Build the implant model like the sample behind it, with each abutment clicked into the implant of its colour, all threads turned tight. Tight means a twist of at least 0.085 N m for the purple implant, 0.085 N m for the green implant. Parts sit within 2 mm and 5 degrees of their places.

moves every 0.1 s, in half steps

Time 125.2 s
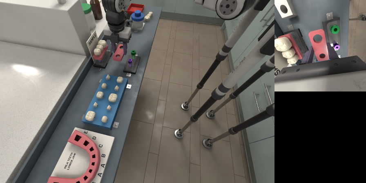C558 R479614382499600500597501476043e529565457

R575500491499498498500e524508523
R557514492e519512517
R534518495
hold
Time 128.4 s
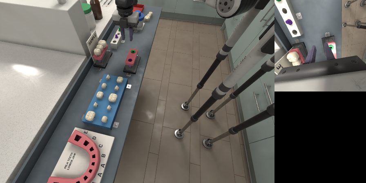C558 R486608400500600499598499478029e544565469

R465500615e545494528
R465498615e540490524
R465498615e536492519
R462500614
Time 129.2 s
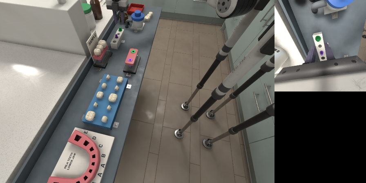C558 R471613445501600499598499478029e556567475

R497534511
hold
hold
hold
R500500500
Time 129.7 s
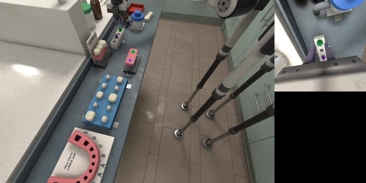C558 R471618446500600500598499478029e556569475

R500502500e501492502
R499516503
R500528504
R500532504
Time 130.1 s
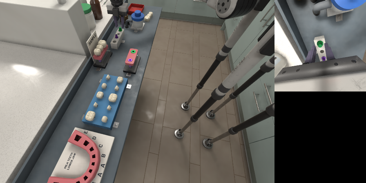C558 R471620447500600500598500478029e556569476

R501528502
R500516500
hold
hold
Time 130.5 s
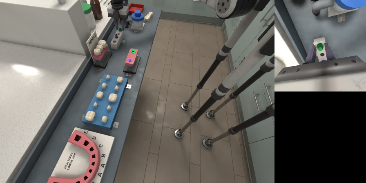C558 R471624447500600500598500478029e557571475

hold
R500500500501500502478
hold
R500500500500500500500
hold
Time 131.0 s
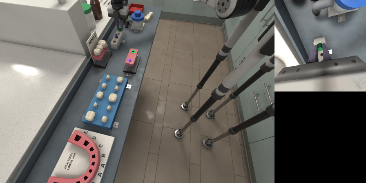C558 R471624447500600500598500478015e557572476

hold
hold
R500486500
R502458499
R508434482
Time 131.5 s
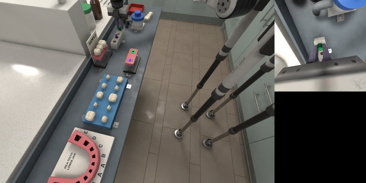C558 R471621447500600500598500478015e557570476

R519426451e496462502
R529442420e493466499
R539466399
R543488390
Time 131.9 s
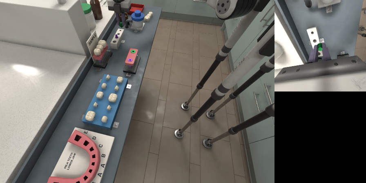C558 R475610436500600500598500478015e555564476

R543500388
R543502386
R545500387e464500481
R545500387e457496476
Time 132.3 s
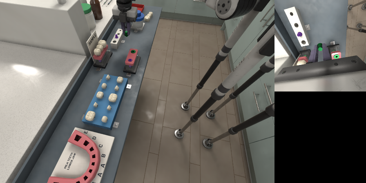C558 R485609411500600500598500478015e549565472

R543502388
R538510402
R528514426
R517516456
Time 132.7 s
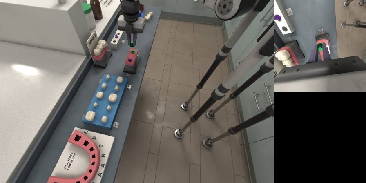C558 R492610391500600500598500478015e541566467

R507508480
hold
R500500500
hold
hold
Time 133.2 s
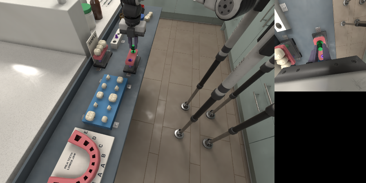C558 R493612389500600500598500478015e539567466

R498508501
R498518501
R498524501
R498522501
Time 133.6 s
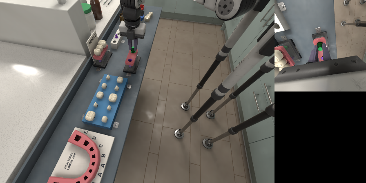C558 R493615389500600500598500478015e539568466

R500522500
R500522500
R500526500
R500532500e502506499
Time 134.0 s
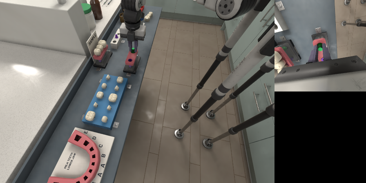C558 R493617389499600500598501478016e540570466

R498530501e503506501
hold
hold
hold
hold
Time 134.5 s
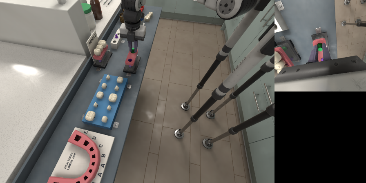C558 R493617389499600500598500478015e540569466

R498520501
R498512501
R498504501
R498498501
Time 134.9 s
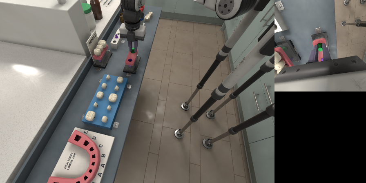C558 R493617389500600500598500478015e540569466

hold
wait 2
R498500501500500500514
hold
hold
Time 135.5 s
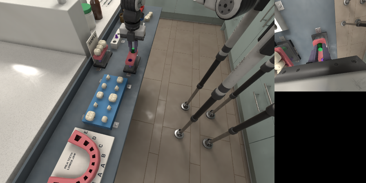C558 R493617389500600499598500478015e540569466

hold
R500502500
hold
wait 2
R500474500500500500496
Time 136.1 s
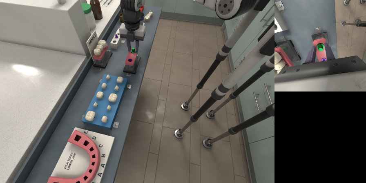C558 R493617389500600500598500478029e540569466

R499450503e498466501
R486434521e504434507
R474440544
R455460568e526460518
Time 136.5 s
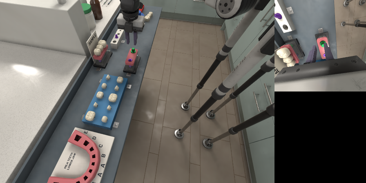C558 R491606393500600500598500478025e541560467

R443482583e528480519
R437496593
R438500595
R437504593
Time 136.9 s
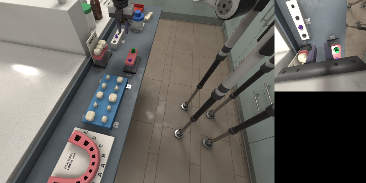C558 R479604410500600499598500478025e546558470

R440514590e504504503
R447536579e504510503
R458558564
R474568539
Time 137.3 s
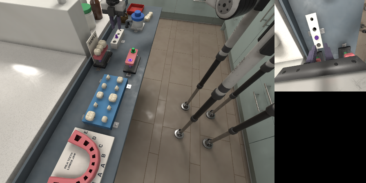C558 R468610426500600499598499478025e547561471

R487556518
R497532504
R500512500
hold
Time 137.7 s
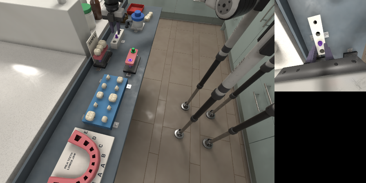C558 R467618429500600500598500478025e547565471

hold
R499516498
R500530500
R500536500
R498528501
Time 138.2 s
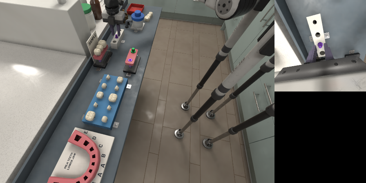C558 R467622429500600500598500478025e547567471

R500516500
hold
hold
hold
R500500500500500500475
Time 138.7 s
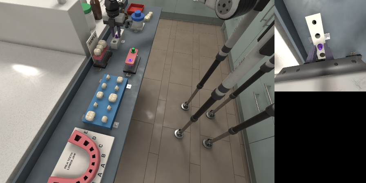C558 R467624429500600500598500478025e547569471

hold
hold
hold
hold
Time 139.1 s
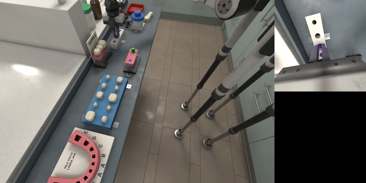C558 R467624429500600500598500478011e547569471

hold
R500484500e501484502
R500456500
R506430485
R518420458
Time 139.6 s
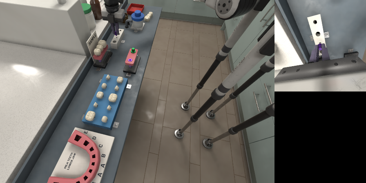C558 R467619429500600500598500478011e547564471

R529432427e485464492
R539460404
R544484392
R546498388
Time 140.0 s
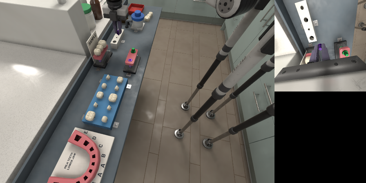C558 R474607411500600500598500478011e543560469

R546500388
R548500387
R546502388
R544506389
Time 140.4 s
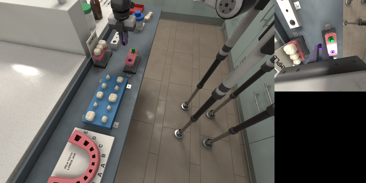C558 R482607391500600500598500478011e535561462

R539516404
R528526430e466494466
R516524462
R508514485
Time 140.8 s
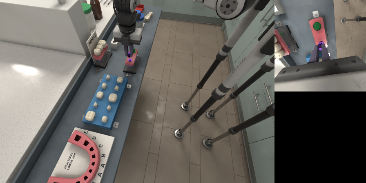C558 R489611373500600500598500478011e527560455

hold
hold
hold
R499508503
R501516502
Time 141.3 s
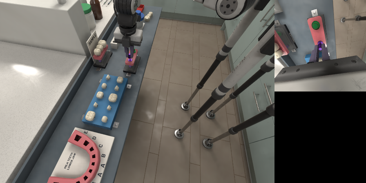C558 R489612373500600500598500478011e527561455

R500522500
R500522500
R498522501
R500522500
